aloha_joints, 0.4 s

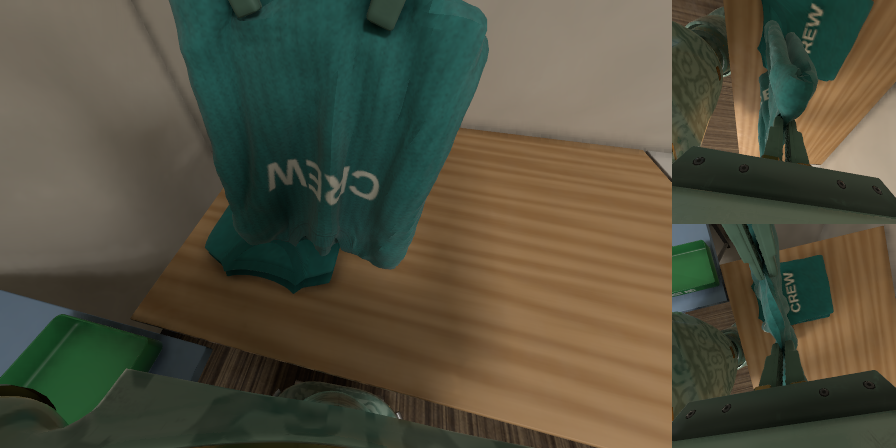R joints 133 17 -67 93 -105 122 -39, 411 9 409, 12 30 -95, 99 -9 10, 6. L joints 132 35 -68 98 -104 132 113, 421 116 410, 6 -29 -96, 99 -9 9, 5. Torso joints 224. Base. Head 9 54. Camera 189 12 447, 58 9 -81, 15 -99 0
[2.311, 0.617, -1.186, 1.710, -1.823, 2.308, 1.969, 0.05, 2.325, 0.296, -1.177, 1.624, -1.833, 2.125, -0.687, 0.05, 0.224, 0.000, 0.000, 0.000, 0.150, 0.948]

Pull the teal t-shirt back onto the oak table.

[2.312, 0.616, -1.186, 1.710, -1.824, 2.309, 1.969, 0.03, 2.326, 0.297, -1.176, 1.625, -1.833, 2.126, -0.687, 0.03, 0.225, -0.011, -0.105, -0.022, 0.150, 0.947]
